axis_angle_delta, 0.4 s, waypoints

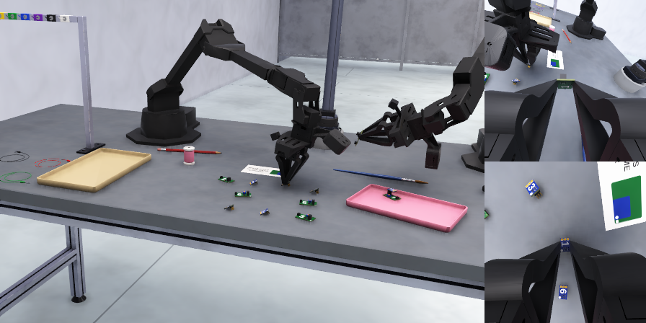R 373 -53 17, -4 -16 -99, -97 26 0, 11. L 314 108 116, -28 -86 -43, -96 20 21, 19. Camera 1492 97 413, -93 -21 -30, -23 97 2

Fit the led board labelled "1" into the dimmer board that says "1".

right position: -0.1 0.1 0.7; rotation: 0.77 0.18 0.61 0.7; gripper: 0.1
left position: 0.6 -0.8 -0.4; rotation: 0.14 0.73 -0.67 0.3; gripper: 0.9
